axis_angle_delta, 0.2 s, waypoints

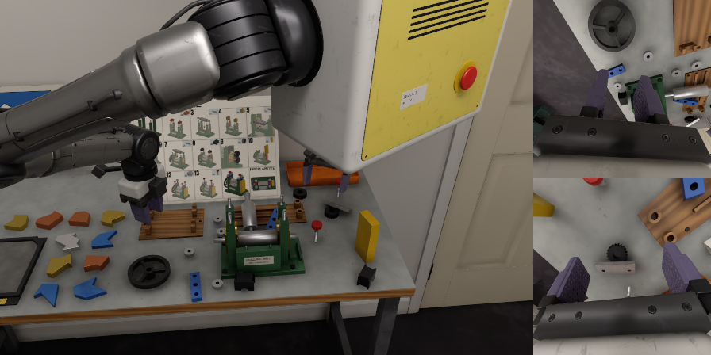R 301 -193 107, -21 30 -93, 89 45 -5, 94. L 372 272 189, 0 0 -100, 48 -88 0, 35. Base. Camera -422 521 830, 66 -48 -57, -59 -81 -1

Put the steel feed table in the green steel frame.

right position: -0.9 -4.5 -1.4; rotation: -0.32 -0.45 -0.83 7.2
left position: 0.0 0.0 0.0
base: 0.0 0.0 0.0
